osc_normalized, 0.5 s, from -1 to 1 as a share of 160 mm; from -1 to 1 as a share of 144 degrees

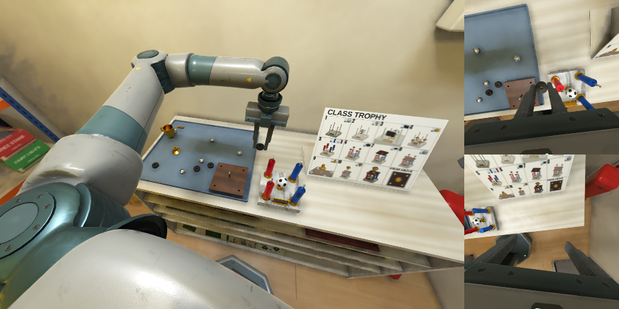R 527 -372 355, 0 0 -100, 0 -100 0, 128. L 544 135 181, 0 0 -100, 25 -97 0, 31. Head 28 49. Camera 125 35 606, 58 31 -75, 47 -88 0

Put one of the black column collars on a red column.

[0.000, -0.003, -0.001, 0.000, 0.000, 0.000, -1.00, 0.008, -0.251, 0.086, 0.000, 0.000, 0.000, 1.00, 0.000, 0.000]
